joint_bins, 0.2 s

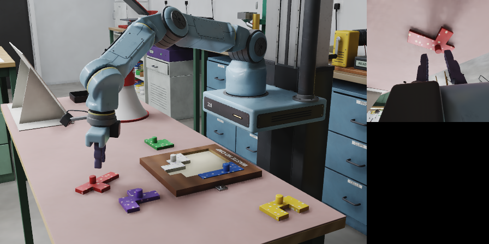R joints -16 73 30 46 -57 77 -132, 703 307 67, 7 -3 -100, 47 88 0, 30. Torso joints 497. Base. Camera 963 1261 446, -43 -85 -29, -89 46 -1

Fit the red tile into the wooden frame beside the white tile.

122 142 125 96 126 143 101 107 128 128 128 128
